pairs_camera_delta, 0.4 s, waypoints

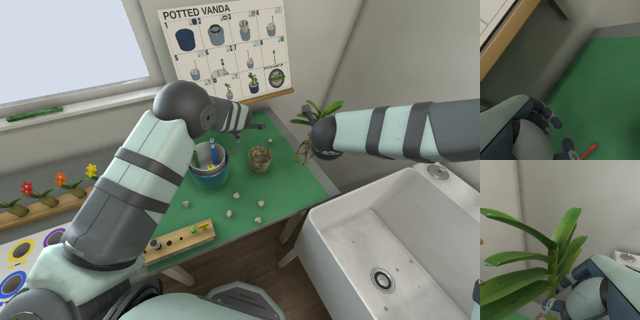R 230 -85 595, -24 -7 97, 94 -28 22, 1, tips 13 29 104, 13 47 106, 5 38 53, -8 36 47. L -16 -89 775, 3 63 78, 26 75 -61, 9, tips 15 -24 91, 15 -54 91, 6 -36 62, -8 -34 55. Base. Head 15 51. Camera 1446, 0 -62 -78

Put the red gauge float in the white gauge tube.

R: position x=+0 y=+0 z=+0 grip=-1 thumb thumb_x=+1 thumb_y=+10 thumb_z=-3 index index_x=+2 index_y=-9 index_z=-3 middle middle_x=+0 middle_y=+0 middle_z=+0 ring ring_x=+0 ring_y=+0 ring_z=+0 | L: position x=-11 y=+33 z=+52 rotation rx=-1.2 ry=-4.1 rz=+3.3 grip=+1 thumb thumb_x=+0 thumb_y=+0 thumb_z=+0 index index_x=+0 index_y=+0 index_z=+0 middle middle_x=+0 middle_y=+0 middle_z=+0 ring ring_x=+0 ring_y=+0 ring_z=+0 | base forward=+0 left=+0 turn_left=+0.0
